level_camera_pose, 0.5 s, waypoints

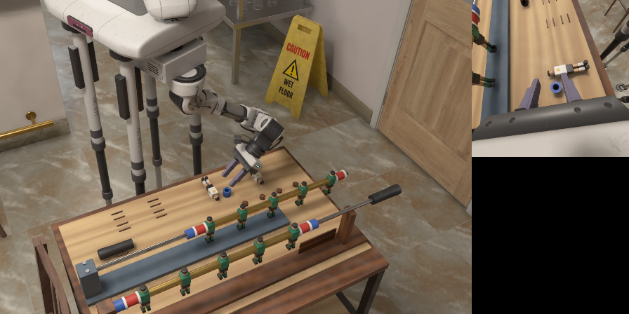R 25 1271 1270, -62 71 -33, -48 -1 88, 42. Base. Camera 1371, 3 68 74, 100 -4 0
R506818568438571467452499588042 B500500500

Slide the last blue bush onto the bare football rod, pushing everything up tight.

R505832568438571466452500588042
